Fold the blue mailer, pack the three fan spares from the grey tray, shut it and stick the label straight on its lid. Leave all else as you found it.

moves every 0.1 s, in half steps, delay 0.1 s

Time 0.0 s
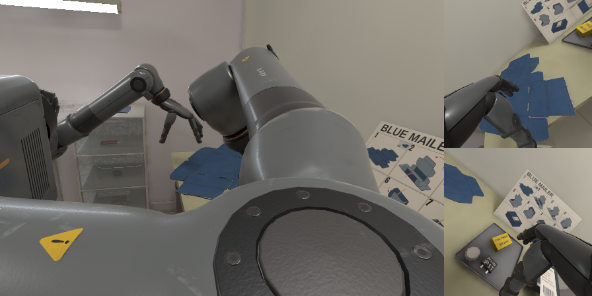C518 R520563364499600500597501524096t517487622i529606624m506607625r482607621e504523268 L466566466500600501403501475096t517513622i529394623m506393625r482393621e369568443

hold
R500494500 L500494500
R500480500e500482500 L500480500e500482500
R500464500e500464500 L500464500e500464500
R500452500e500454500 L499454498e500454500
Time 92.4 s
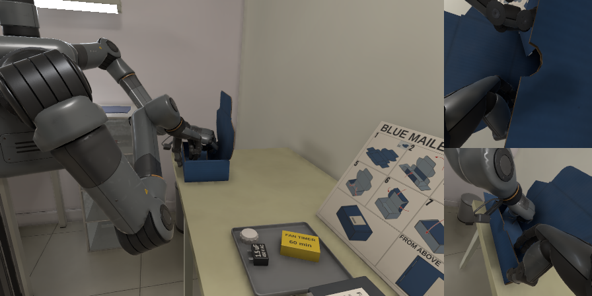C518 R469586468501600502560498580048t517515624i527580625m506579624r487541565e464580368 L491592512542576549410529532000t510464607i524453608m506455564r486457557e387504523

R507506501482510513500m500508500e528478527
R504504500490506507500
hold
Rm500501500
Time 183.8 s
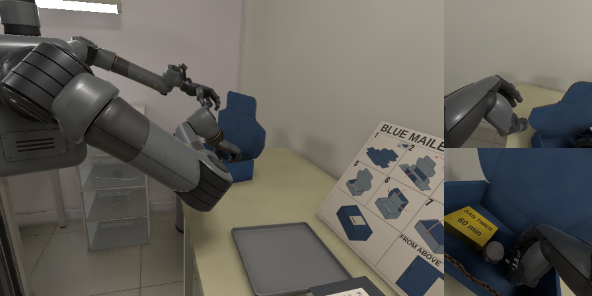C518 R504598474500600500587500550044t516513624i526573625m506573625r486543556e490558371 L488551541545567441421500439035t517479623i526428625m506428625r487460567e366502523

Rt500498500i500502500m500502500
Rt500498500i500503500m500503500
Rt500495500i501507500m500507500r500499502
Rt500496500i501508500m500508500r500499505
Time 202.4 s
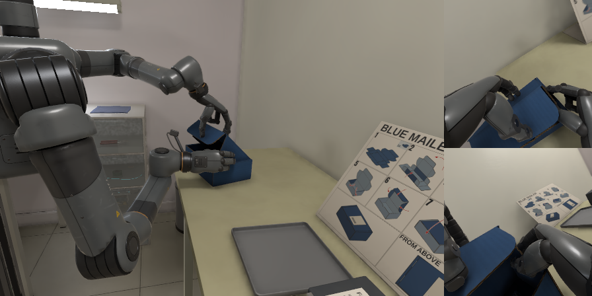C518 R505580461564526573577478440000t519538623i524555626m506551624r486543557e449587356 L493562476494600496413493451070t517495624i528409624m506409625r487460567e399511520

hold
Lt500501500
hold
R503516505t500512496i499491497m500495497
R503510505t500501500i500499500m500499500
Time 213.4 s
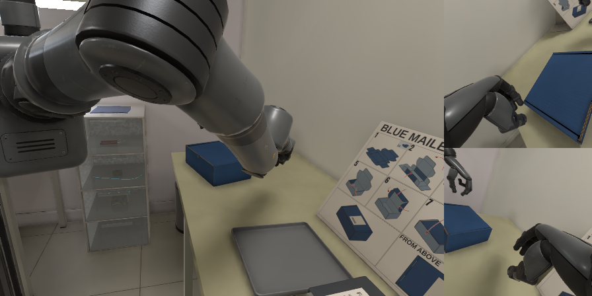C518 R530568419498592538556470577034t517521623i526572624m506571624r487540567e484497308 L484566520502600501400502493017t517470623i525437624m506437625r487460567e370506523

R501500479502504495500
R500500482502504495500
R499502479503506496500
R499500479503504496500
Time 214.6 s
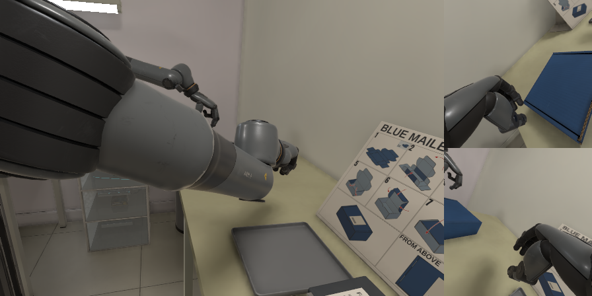C518 R531568403514590542561459568034t517521623i526572624m506572624r487540567e469507294 L484567520502600500400502493017t517470623i525437624m506437625r487460567e370506523

R502500448506510488500
R500500431507516486500
R496502409508520480500
R488502395509522478500
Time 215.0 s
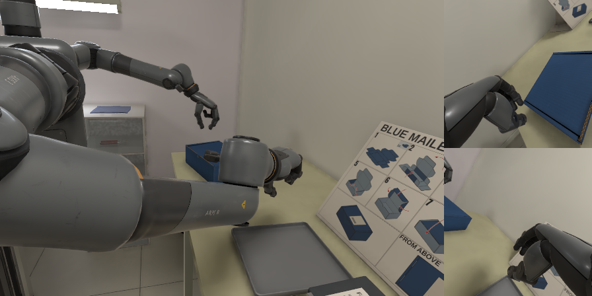C518 R532568389528585544563449559034t517521623i526572624m506572624r487540567e455517286 L484567520502600500400502493017t517470623i525437624m506437625r487460567e370506523

R484502392509524476500
R480504397511524477500
R477506396511524477500e338620564
R476508398511524477500
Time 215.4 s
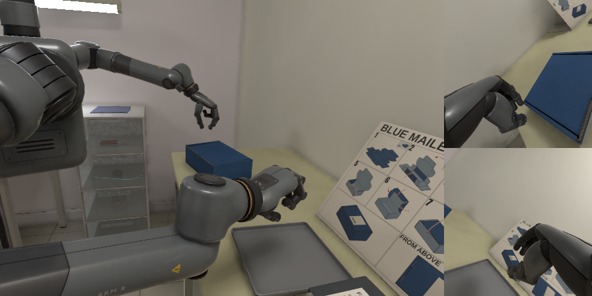C518 R529568365550575543561434544034t517521623i526572624m506571624r487540567e421539286 L484566519502600501400502493017t517470623i525437624m506437625r487460567e370506523

R477512400509524478500
R480516403511522477500
R483520404511522477500
R485524403511522477500
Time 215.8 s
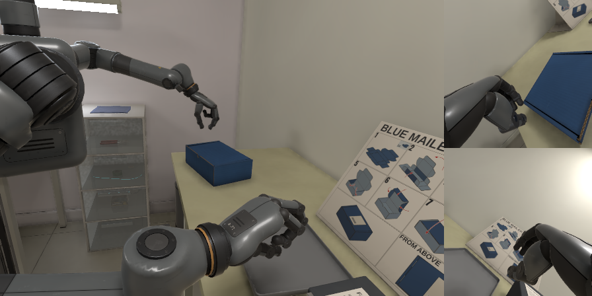C518 R524570343570561537555421528034t517521623i526572624m506572624r487540567e394561308 L484566520502600501400502493017t517470623i525437624m506437625r487460567e370506523

R486526405509522478500
R487528407511524477500
R488528410511522477500e504526551
R492518437507516486500e504510518
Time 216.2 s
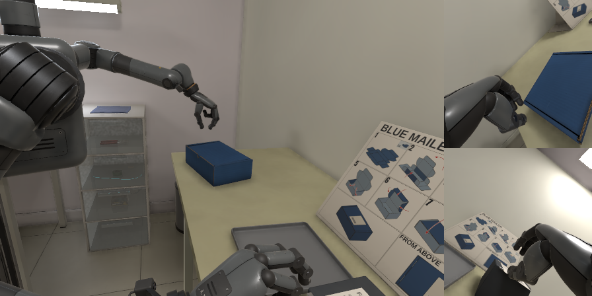C518 R521575322585545528543411513034t517521623i526572624m506572624r487540567e390572330 L484566520502600501400502493017t517470623i525437624m506437625r487460567e370506523

R498506477e501502502
R501500497502502499500
hold
R503500501t500502500i500499500m500499500
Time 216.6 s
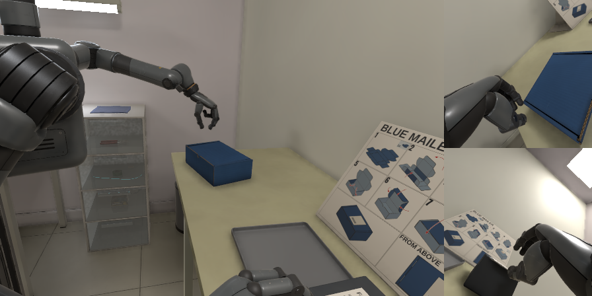C518 R521577317588541525540409509034t517521623i526572624m506572624r487540567e390573332 L484566520502600501400502493017t517470623i525437624m506437625r487460567e370506523

R512516503t500505500i500496500m500496500
R524532509500502500500e520514504
R534532511500504500500t500504500i500496500m500496500e523512498
R536522510t500504500i500496500m500496500e525510492
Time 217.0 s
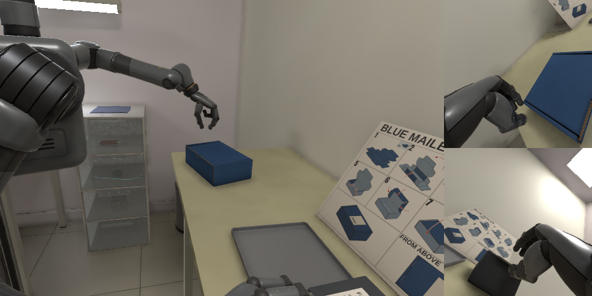C518 R524581318588541524540409509027t517526623i526569624m506568624r487540567e392575333 L484566520502600501400502493017t517470623i525437624m506437625r487460567e370506523

R528512509i500496500m500496500e523510493
R520504506t500503500i500496500m500495500
R512500503t500503500i500496500m500495500
Rt500503500i500496500m500495500
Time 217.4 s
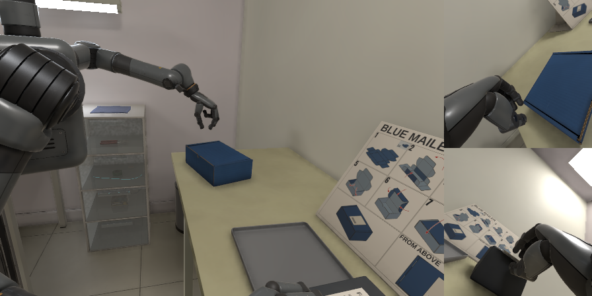C518 R530583320588541523540409509018t517529623i525564624m506563624r487540567e397577331 L484567520502600501400502493017t517470623i525437624m506437625r487460567e370506523

Rt500504500i500496500m500495500
Rt500504500i500496500m500495500
Rt500504500i500496500m500495500
Rt500504500i500496500m500495500
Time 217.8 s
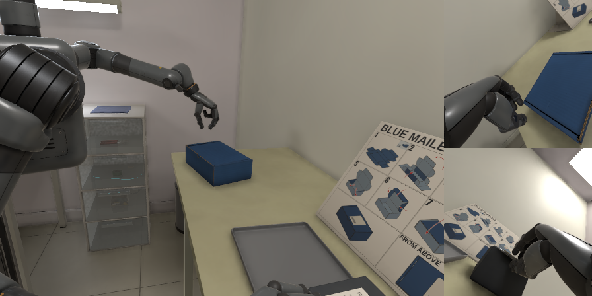C518 R530584320588541523540409509008t517533623i525559624m506557625r487540567e398577331 L484566520502600501400502493017t517470623i525437624m506437625r487460567e370506523

Rt500504500i500495500m500495500
Rt500504500i500495500m500500499
Rt500504500i500495500m500501499
Rt500504498i500499499m500496498r500500499
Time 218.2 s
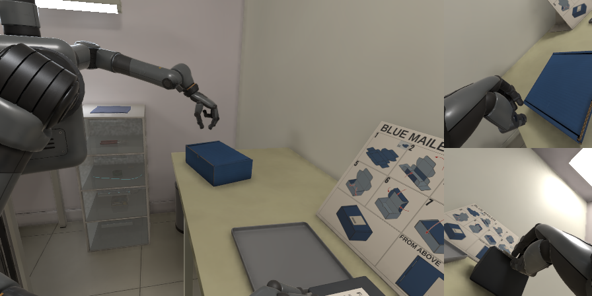C518 R530583320588541523540409509002t517537624i524555625m506555625r487540567e398577331 L484566520502600501400502493017t517470623i525437624m506437625r487460567e370506523

Rt501509497i500496498m500492498r500500497
Rt501514494i499493496m500490496
Rr500500497
R499498498i500495498r500500497
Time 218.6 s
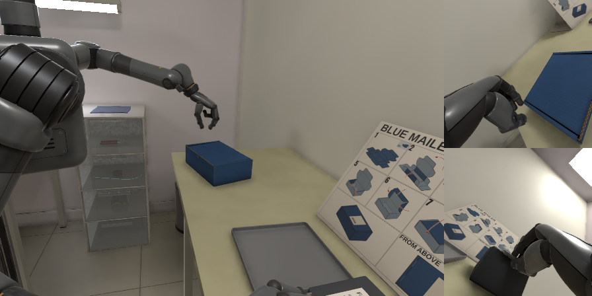C518 R530583320588541523540409509000t517538623i524553624m506554625r487540564e398577331 L484566520502600501400502493017t517470623i525437624m506437625r487460567e370506523

R497492499r500500497
R495486498r500500497
R492482497i500494498r500500497
R487476495
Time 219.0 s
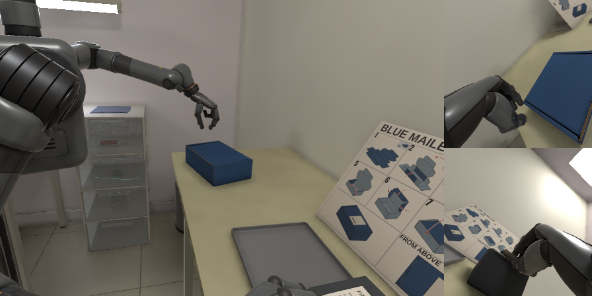C518 R530581320588541523540409509000t517541622i524553624m506552624r487540561e397577331 L484567520502600501400502493017t517470623i525437624m506437625r487460567e370506523

R487470495t502510497m500493497r500501497
R488462497
R485456496
R478450495r500501499
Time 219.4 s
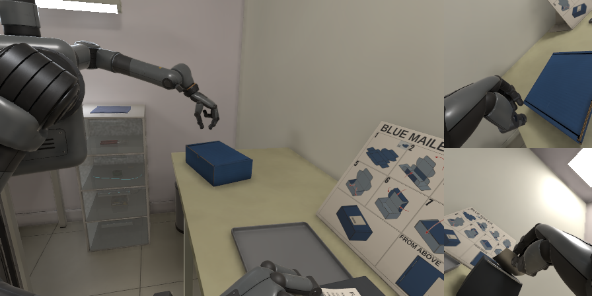C518 R527574319588541523540409509000t517541622i524554624m506551624r487541557e394574329 L484567520502600501400502493017t517470623i525437624m506437625r487460567e370506523

R472442493
R479436499501500502500
R494432510500498504500
R523450535495496513500
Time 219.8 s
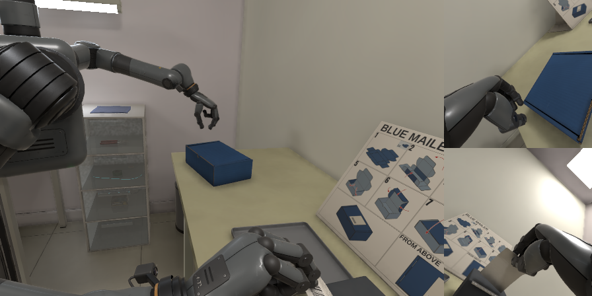C518 R522561318588542523542409509000t517541622i524554624m506551624r487542557e388569325 L484566520502600501400502493017t517470623i525437624m506437625r487460567e370506523

R552474564491496524500
R565490582491494528500
R565496586491494528500
R555496591492494526500
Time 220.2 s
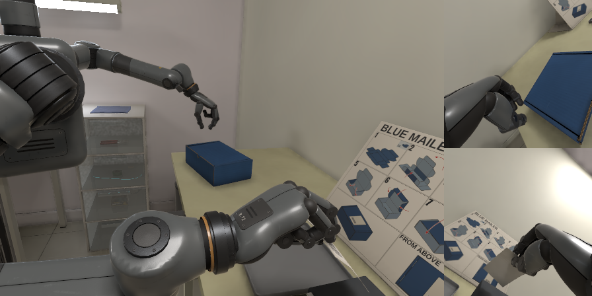C518 R533556332578558524556419515000t517541622i524554624m506551624r487542557e394560307 L484566520502600501400502493017t517470623i525437624m506437625r487460567e370506523

R542496597494496520500
R527498603495496513500
R513498607496496506500e585488478
R501498610499496503500
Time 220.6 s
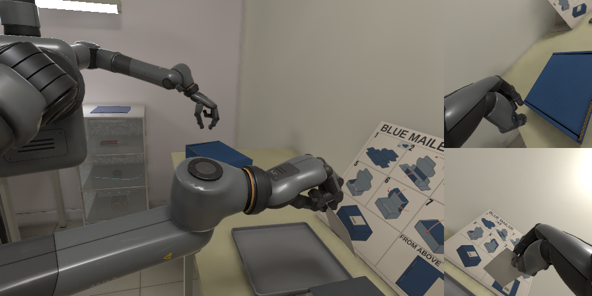C518 R541556353568569524566428521000t517541622i524554624m506551624r487542557e415548291 L484566520502600501400502493017t517470623i525437624m506437625r487460567e370506523

R494498609
R493498612500496500500
R493498612e592522521
R492500610498496501500e598520529
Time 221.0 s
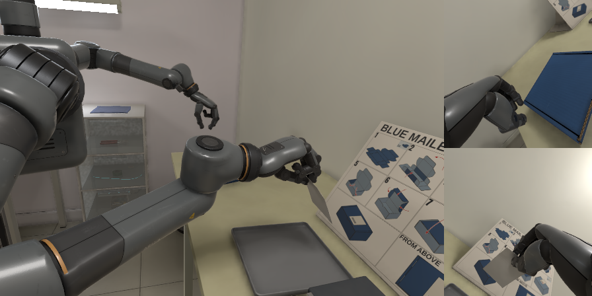C518 R540556378567569525566428522000t517541622i524554624m506551624r487542557e432552292 L484566520502600501400502493017t517470623i525437624m506437625r487460567e370506523

R492500610e598526542
R490498609501496502500e590532555
R485498609e582536565
R476498604500496500500e569538571
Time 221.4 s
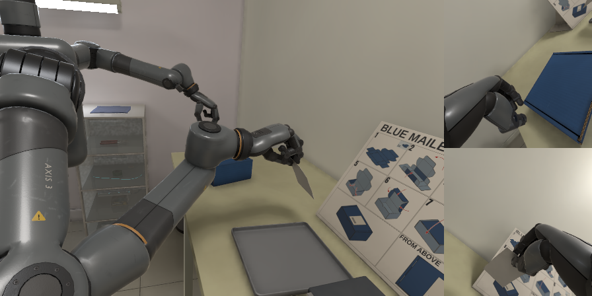C518 R538556402566570526566429524000t517541622i524554624m506551624r487542557e453558301 L484566520502600501400502493017t517470623i525437624m506437625r487460567e370506523

R466498600500494500500i499492497r500501500e553540574
R453500591500494500500e537538573
R440498588500494500500e528536573
R430498582501494502500e517536574
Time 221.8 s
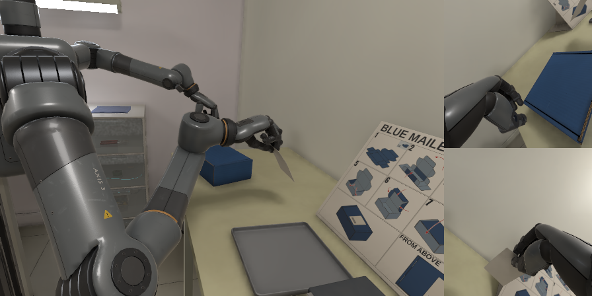C518 R529556424566570528564428527000t517540622i524553624m506551624r486543557e465567317 L484567520502600501400502493017t517470623i525437624m506437625r487460567e370506523

R423498576500494500500e511534574
R422498577502494499500e505532575
R424500578503494496500e502528579
R430500580506494493500e498522576
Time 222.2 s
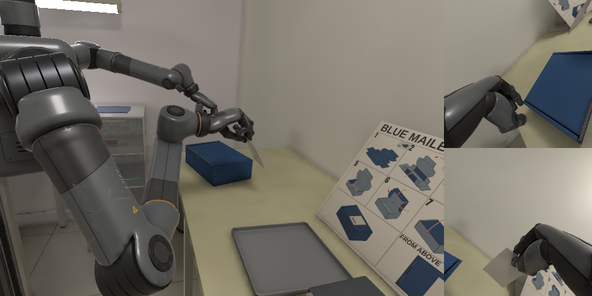C518 R513555441565569531563428529000t517540622i524553624m506551624r486543557e468575334 L484566520502600501400502493017t517470623i525437624m506437625r487460567e370506523

R436500584506494488500e498518576
R444502587509494482500e501510572
R450504590512492479500e502504570
R455504592513492476500e504498569
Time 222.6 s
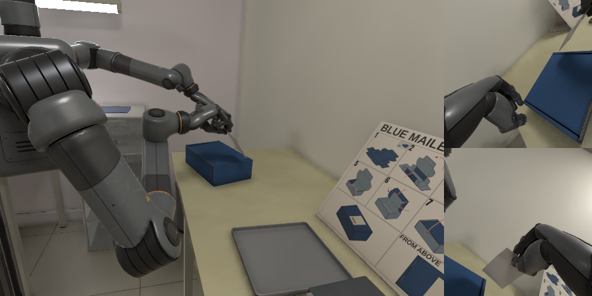C518 R499555460571559537553420527000t517540622i524553624m506551624r486543557e468578351 L484567520502600501400502493017t517470623i525437624m506437625r487460567e370506523

R458504593514492473500e507494570
R470518572512494479500e504494551
R482534546509496487500
R492528521504496494500
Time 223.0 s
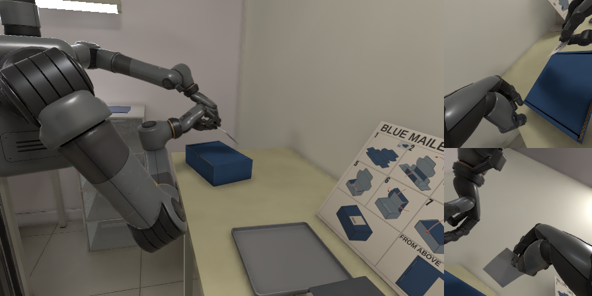C518 R492557478578543545537410521000t517540622i524553624m506551624r486543557e469578365 L484567520502600501400502493017t517470623i525437624m506437625r487460567e370506523

R498512505
hold
hold
R499510503491498495500
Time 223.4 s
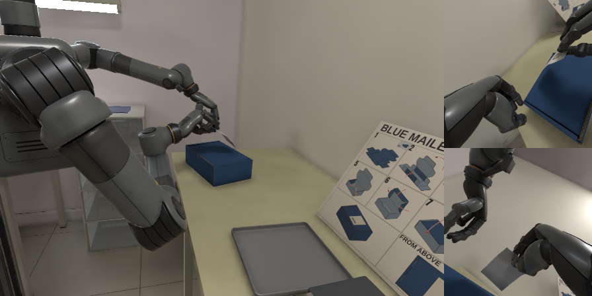C518 R491560479579541546535409521000t517540622i524553624m506551624r486543557e469578367 L484566520502600501400502493017t517470623i525437624m506437625r487460567e370506523

R499518507484496490500
R500514504488498493500
hold
Rt500510497m500494497
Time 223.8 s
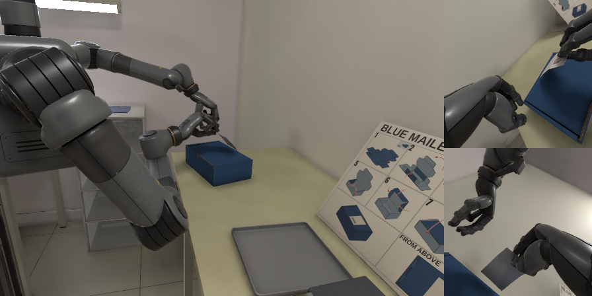C518 R491562480580541544531409528000t517540622i524553624m506551624r486543557e470577366 L484567520502600501400502493017t517470623i525437624m506437625r487460567e370506523

hold
L501500497501498502500
R503504501497500499500 L509504487500490504500
R504510500 L517506476499480507500
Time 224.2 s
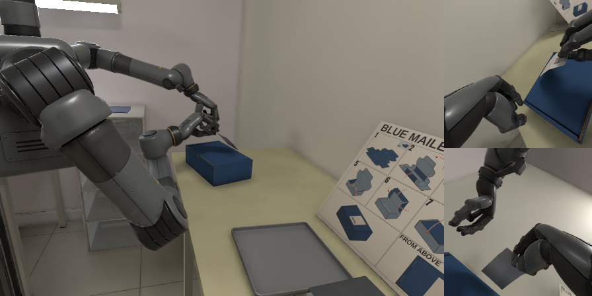C518 R491562480580541544531409528000t517540623i524553624m506552625r486543557e470577366 L484567519501600501400501492017t517470623i525437624m506437625r487460567e370506523

R504514500497498499500 L522508472497476508500
R502516499 L524508471497476508500
R497518499 L522508472499476507500
R495520498 L522510472499474507500
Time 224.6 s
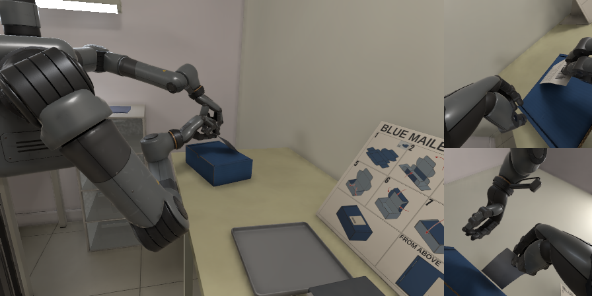C518 R492566480580541544530410530000t517541623i524553624m506552625r486543557e470577365 L489568513495600498403495474017t517470623i525437624m506437625r487460567e377508524

R491522495 L522510472497474508500
R488524493 L522508472497476508500e544502495
R487526491e495504494 L522508472497476508500
R487526491e495498494 L523508469497478508500
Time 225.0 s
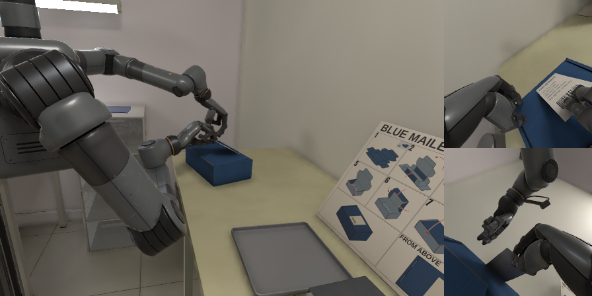C518 R489571479580541544530410530000t517541623i524553624m506552625r486543557e469579364 L493571507490599494411489457017t517470623i525437624m506437625r487460567e387511523

R488526493e495498494 L529508453500486504500
R491526495 L535512439501496502500
R496514497 L541510432
L539512433
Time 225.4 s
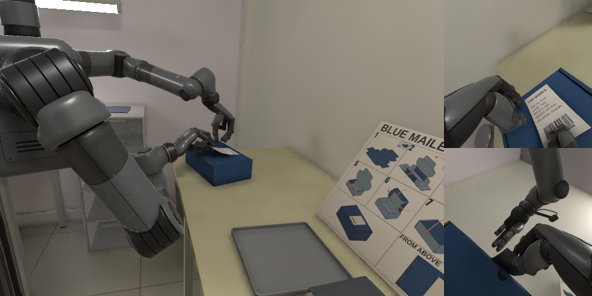C518 R487576478580541544530409530000t517541623i524553624m506552625r486543557e468579363 L500573496487599493415485449017t517470623i525437624m506437625r487460567e398512520

L526522452
L515532475
R498500501 L505534491
L499526498
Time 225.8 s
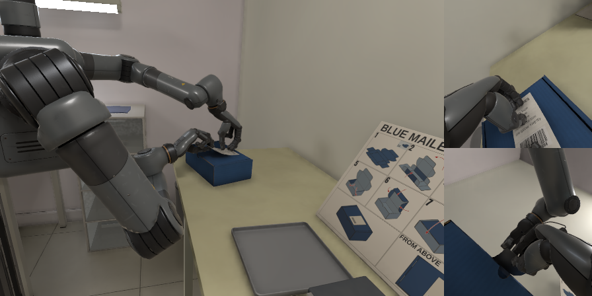C518 R487576478580541544530410530000t517540623i524553624m506552625r486543557e468579363 L505578487487599493415485449017t517470623i525437624m506437625r487460567e407516517

Rt502510496 L497518499
hold
hold
Li500496502m500498501
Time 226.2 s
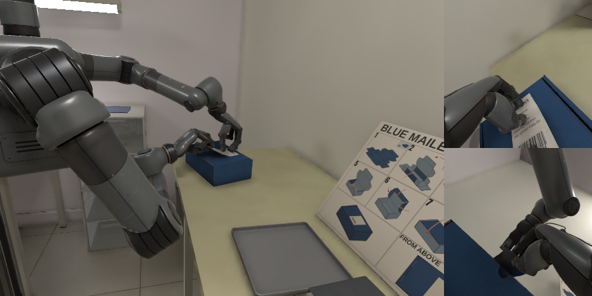C518 R487576478580541544530410530000t517540623i524553624m506551624r486543557e468579363 L506579487489599493415487449015t517470623i525439623m506438624r487460567e408517516

Rt501508497i500495497m500496497 Lt500499500
R500498500t500503499i500498499m500499499 L496518497i500495502
R502496499t500499500i500501500m500501500 Lt500499501
Ri500501500m500501500 L496520495502500499500i501493502m500497501
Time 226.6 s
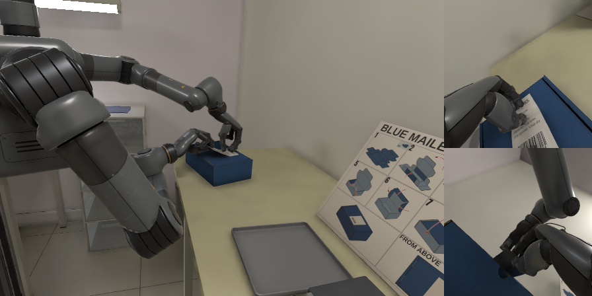C518 R487576478580541544530410530000t517540623i524554624m506552624r486543557e468579363 L506579488489599493415487449014t517469623i525440624m506438624r487460567e408517516

R502498499t500498500i500502500m500502500 L496522495504500494500
R503498501t500498500i500503500m500503500 L494522496506500493500t500501500i501492503
R503496501t500495499i501506500m500508500r500499501 L494522496507502492500i501491503m500497502
Rt500492499i501508500m500510500r500499505 L495522498506502493500
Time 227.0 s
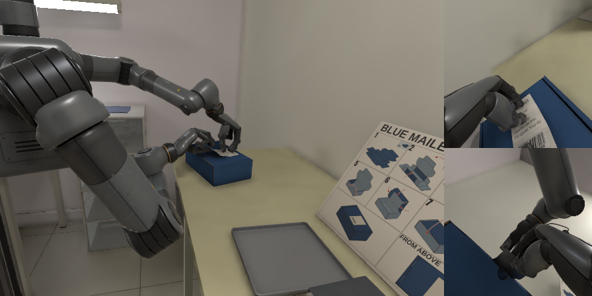C518 R487576478580541544530409530004t517535623i524556624m506554624r486543557e468579363 L506579487495600497414495449014t517469624i525440624m506437624r487460567e406518517

R502498499t499492500i501507501r500497507 L496524497504500494500i501490502m500498501
R502498499t499494500r500498507
Rr500499505 Li501490502
Rr500500503 Lt501502500
